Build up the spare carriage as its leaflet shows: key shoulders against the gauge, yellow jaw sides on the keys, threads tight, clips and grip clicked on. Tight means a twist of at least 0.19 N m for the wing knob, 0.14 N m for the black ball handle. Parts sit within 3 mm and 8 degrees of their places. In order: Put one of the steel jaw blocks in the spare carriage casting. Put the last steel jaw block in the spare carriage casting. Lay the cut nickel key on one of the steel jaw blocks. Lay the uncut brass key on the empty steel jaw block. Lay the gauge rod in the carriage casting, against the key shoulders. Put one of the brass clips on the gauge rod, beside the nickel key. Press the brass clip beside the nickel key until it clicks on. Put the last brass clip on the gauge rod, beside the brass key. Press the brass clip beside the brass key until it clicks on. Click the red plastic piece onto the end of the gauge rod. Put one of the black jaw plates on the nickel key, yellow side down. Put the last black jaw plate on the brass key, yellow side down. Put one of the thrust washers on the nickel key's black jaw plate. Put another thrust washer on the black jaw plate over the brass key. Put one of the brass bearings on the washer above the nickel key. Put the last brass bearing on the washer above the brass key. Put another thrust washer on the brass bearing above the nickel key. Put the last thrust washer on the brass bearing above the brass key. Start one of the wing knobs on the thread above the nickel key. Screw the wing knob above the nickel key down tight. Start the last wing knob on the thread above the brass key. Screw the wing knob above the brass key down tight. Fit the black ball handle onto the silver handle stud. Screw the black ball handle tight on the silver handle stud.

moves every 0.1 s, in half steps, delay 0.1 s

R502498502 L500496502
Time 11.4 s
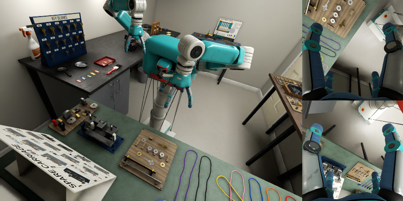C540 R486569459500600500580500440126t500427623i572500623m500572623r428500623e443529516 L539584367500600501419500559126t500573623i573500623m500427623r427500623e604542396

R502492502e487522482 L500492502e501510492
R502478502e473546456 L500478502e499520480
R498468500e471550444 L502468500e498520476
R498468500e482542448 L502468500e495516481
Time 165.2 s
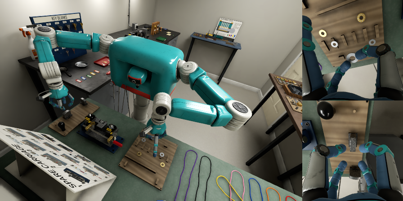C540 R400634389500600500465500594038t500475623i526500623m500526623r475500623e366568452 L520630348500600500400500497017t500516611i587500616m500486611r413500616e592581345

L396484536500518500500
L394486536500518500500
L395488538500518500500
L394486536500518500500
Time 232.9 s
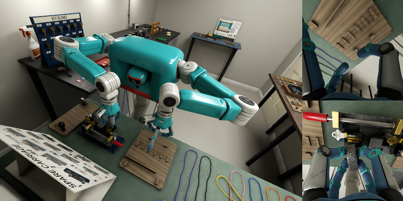C540 R470622359500600500467500594026t500480622i515500623m500520622r485500622e415561405 L526618345500600500410500543027t500520611i595500610m500480611r404500609e598574348

R502496502500614500500m500486494
R502496502500614500500
R500496502500614500500
R500496502500614500500
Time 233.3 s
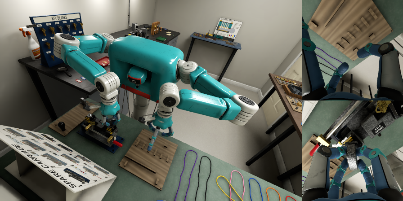C540 R470622359500600500540500592027t500480622i515500623m500520622r485500623e416559406 L526618345500600500410500543027t500520611i595500610m500480611r404500609e597574348

R500496502500614500500
R501496504502614500500m499485493
R500496502502614500500m499485493
R501496504500606500500i481500490m499484493r517500491
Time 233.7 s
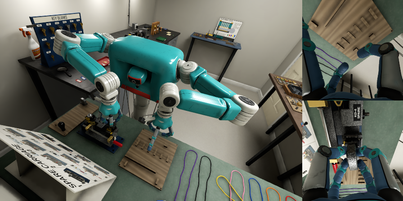C540 R470622359500600500595500530027t500480622i515500623m500520622r485500623e417555406 L526618345500600500410500543027t500520611i595500610m500480611r404500609e597574348

R501496504500566502500i482500491m499485494r516500492
Ri481500490m499484493r517500491
R500496502500504500500t500513494i479500488m499482491r520500489
Rt500514493i477500486m499480489r522500487
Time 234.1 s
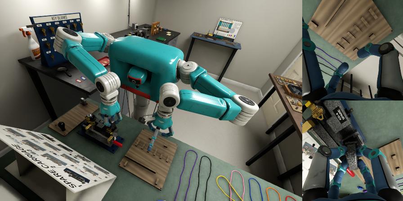C540 R470622359500600500598500480027t500480622i514500623m500519622r484500623e418553406 L526618344500600500410500543027t500520611i595500610m500480611r404500609e597574348

Rt500515492i476500484m499479488r523500486
Rm499479488
Rt500514493m498479489
R501494504i476500485m498479489
Rt500512495i479500488m498483491r519500489
Rt500510496i481500490m498485493r517500491
Rt500512494i479500487m498483491r519500489
Rt500514493i477500485m498481489r522500487
Ri476500484m498479488r523500486
Rt500507497i487500493m499489495r512500494
R501494504500498500500t500499500i500500501m500500501r500500501
Rt500498500i502500500m500502500r498500500
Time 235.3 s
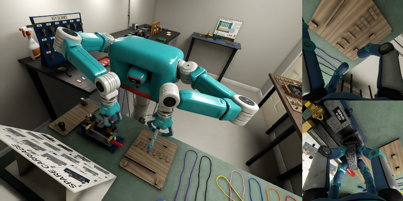C540 R470622359500600500598500480026t500480622i514500623m500519622r484500623e418553406 L526618344500600500410500543027t500520611i595500610m500480611r404500609e598574348

Rt500497500i503500500m500503500r498500500
Rt500497500i503500499m500503499r497500499
R500496502500498500500t500492500i512500499m500508500r489500499
R500496502500472500500t500490500i514500499m500509500r486500499
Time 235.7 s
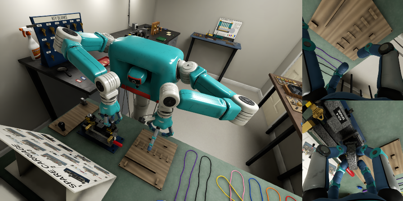C540 R470622359500600500598500481033t500476623i517500623m500522623r481500623e418553407 L526618345500600500410500543027t500520611i595500610m500480611r404500609e598574348

R500498502500428500500t500492500i511500500m500506501r489500500
R500498502500398500500t500499500r495500500
R500498502500390500500
R502498502500388498500
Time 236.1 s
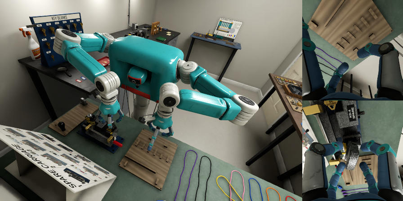C540 R470622359500600500596500527049t500467623i529500623m500530623r470500623e417555406 L526618345500600500410500543027t500520611i595500610m500480611r404500609e598574348

R500498502500386498500
R500496500498386500500
R500498502498386500500
R502498502500386500500
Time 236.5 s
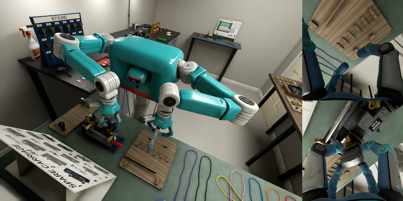C540 R470622359500600500544500590047t500470623i530500623m500530623r470500623e415559406 L526618345500600500410500543027t500520611i595500610m500480611r404500609e598574348

R500498502500386500500m500501500
R500496502500386500500
R500496502500388498500
R502498502500388498500
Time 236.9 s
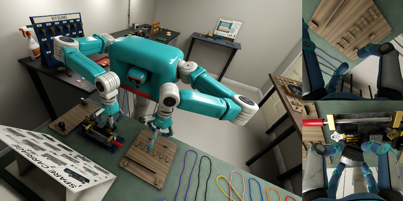C540 R470622359500600500460500592047t500470623i530500623m500530623r470500623e415562405 L526618345500600500410500543027t500520611i595500610m500480611r404500609e598574348

R500498502498386500500
R500498502498386500500
R500496502500386500500
R502498502500386500500
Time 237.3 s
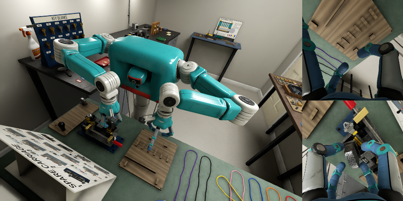C540 R470622359500600500405500531048t500470623i530500623m500531623r470500623e414564405 L526618345500600500410500543027t500520611i595500610m500480611r404500609e598574348

R502498502500386500500
R500498502500388500500
R500496502500388500500
R500496502500386500500
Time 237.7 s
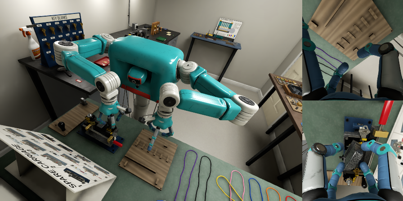C540 R470622359500600500409500458048t500470623i530500623m500531623r470500623e414566405 L526618345500600500410500543027t500520611i595500610m500480611r404500609e598574348

R500498502500386498500
R500498502500412498500
R500498502500458500500
hold
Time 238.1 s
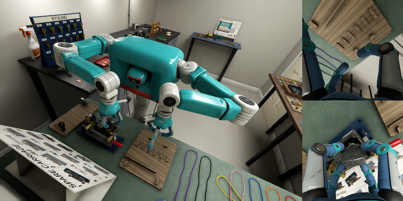C540 R470622359500600500470500405048t500470623i530500623m500531623r470500623e414568405 L526618345500600500410500543027t500520611i595500610m500480611r404500609e598574348

hold
hold
Rt500504501i496500501m500495500r504500501
hold
Rt500504500i495500500m500495500r504500500
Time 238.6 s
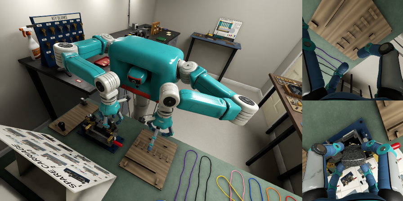C540 R470622359500600500480500402046t500470623i530500623m500530623r470500623e414568405 L526618345500600500410500543027t500520611i595500610m500480611r404500609e598574348

Rt500506500i494500500m500494500r506500500
R500496500500502500500t500506500i494500500m500495500r506500500
R500496500500510500500i494500500m500494500
R500496502500548500500t500505500i494500500m500494500r506500500
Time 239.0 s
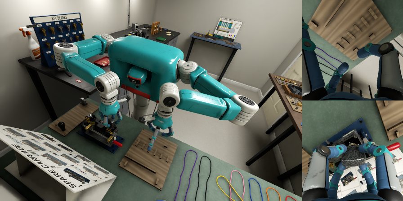C540 R470622359500600500479500402033t500477623i524500624m500524623r476500623e414568405 L526618345500600500410500543027t500520611i595500610m500480611r404500609e598574348

R500498502500590500500t500506500i499500499m500494500r501500499
R500498502500610502500i499500499m500494500r501500499
R500498502500614502500t500506500m500494500
R500498502500614500500t500501499m500494499
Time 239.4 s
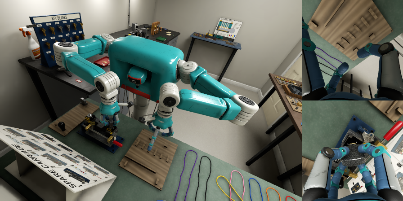C540 R470622359500600500438500421022t500482624i523500624m500518624r477500624e414567405 L526618345500600500410500543027t500520611i595500610m500480611r404500609e597574348

R500498502500614500500t500505498i492500497m500494497r507500498
R500498502500614500500t500511494i483500492m500485491r517500493
R500498502500614502500t500517491i475500487m500478486r524500488
R498496502500612502500t500518490i474500486m500477485r524500487
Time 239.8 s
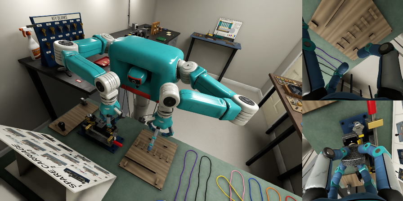C540 R470622359500600500400500506018t500484623i522500623m500515623r479500623e414565405 L526618345500600500410500543027t500520611i595500610m500480611r404500609e597574348

R498496502500612500500r522500488
R498496502500614500500i476500487
R498496502500614502500t500517490
R499496504500614502500
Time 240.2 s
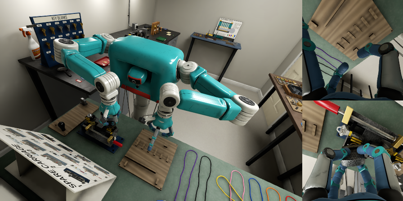C540 R470622359501600500438500579016t500485623i520500623m500514623r481500622e415563405 L526618345500600500410500543027t500520611i595500610m500480611r404500609e597574348

R499496504500614500500e501478504
R499496504500614500500
R499496504500614502500
R499496504502614502500
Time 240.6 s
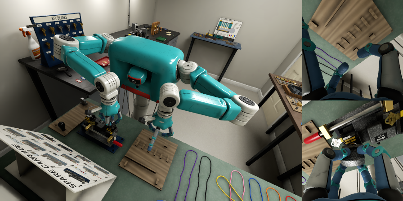C540 R470622359501600500519500598016t500485623i520500623m500514623r481500622e415559406 L526618344500600500410500543027t500520611i595500610m500480611r404500609e597574348

R499496504502614500500
R499496504500614500500
R499496506500614502500
R501496506502612502500
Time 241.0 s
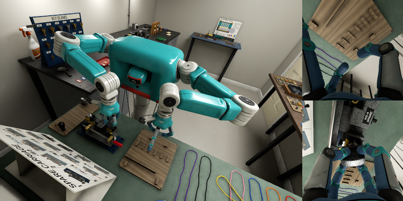C540 R470622359500600500587500550016t500485623i520500623m500514623r481500622e416556406 L526618344500600500410500543027t500520611i595500610m500480611r404500609e597574348

R501496506502606500500
R501496506500566500500
R501496506500524500500
hold
